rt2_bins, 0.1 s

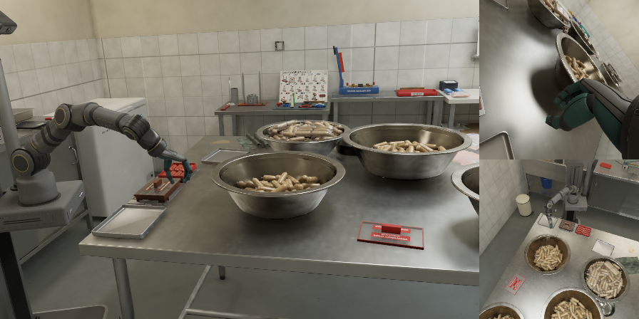R 596 -263 976, 1 -1 -100, 99 15 1, 25, tips 12 20 104, 17 58 106, 4 58 105. Base. Camera 667 -1533 1433, 10 95 -30, 99 -12 -6

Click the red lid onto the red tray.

0 128 128 128 128 128 128 175 128 128 128 128 128 128 128 128 128 122 102 133
